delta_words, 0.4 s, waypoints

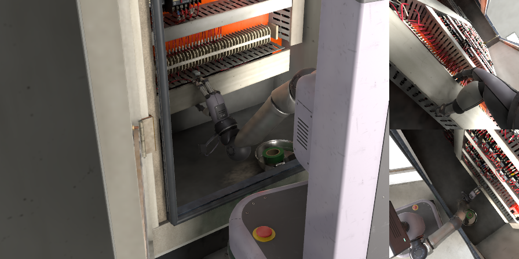R -21 759 1485, -54 -5 84, 0 -100 -6, 68, tips 13 -2 105, 20 79 105, 5 79 105, -9 37 47. Camera 1066, -2 51 86, 100 4 0

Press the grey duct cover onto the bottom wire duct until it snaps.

R left 2 up 4 away 2 tipleft 2 close 15t501529499i499486501m500487499r500500500
